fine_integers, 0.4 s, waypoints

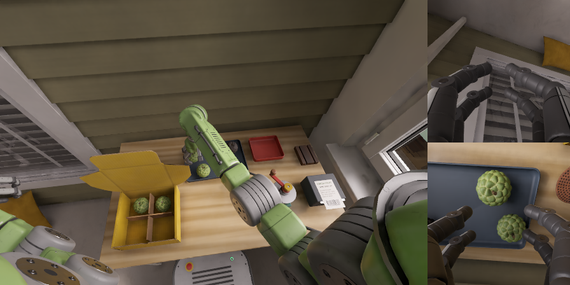R 516 -9 101, 2 -1 -100, -8 100 -1, 65, tips 19 -41 146, 18 41 147, -18 40 146, -18 -41 146. L 412 621 207, 27 9 -96, -30 96 0, 16, tips 18 15 146, 18 -16 146, -18 -16 147, -18 16 147. Base. Camera 104 -8 802, 56 -9 -82, -15 -99 0
51552,-864,10117,-1300,31242,-191,6517,1881,-4065,14646,1842,4052,14653,-1842,4040,14637,-1842,-4071,14634,41195,62052,20724,-4262,28229,670,1570,1842,1543,14642,1842,-1627,14624,-1842,-1600,14690,-1842,1581,14656,0,0,0

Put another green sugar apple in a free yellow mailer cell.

56661,2000,11587,417,31461,-25,6561,1880,-4082,14647,1842,4087,14656,-1842,4056,14637,-1842,-4103,14636,41195,62058,20718,-4262,28229,639,1588,1842,1548,14640,1842,-1636,14619,-1842,-1609,14686,-1842,1587,14651,-16,-11,0
